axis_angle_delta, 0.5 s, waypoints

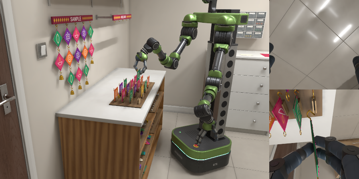R 715 117 995, 30 42 -86, -81 59 0, 0, tips 0 -7 144, 12 7 146, -12 7 146. L 442 594 633, 0 0 -100, -100 0 0, 126, tips 0 75 145, 12 -74 147, -12 -74 147. Base. Camera 1370 1629 1423, -36 -88 -32, -93 37 1

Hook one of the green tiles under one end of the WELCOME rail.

right position: -3.3 -18.1 10.3; rotation: 0.82 -0.57 0.02 15.2; thumb: 0.0 1.0 -0.5; index: 0.0 -0.9 -0.4; middle: 0.0 -1.0 -0.4
left position: 0.0 0.0 0.0; rotation: 0.74 -0.64 -0.21 0.1
base: 0.0 0.0 0.0
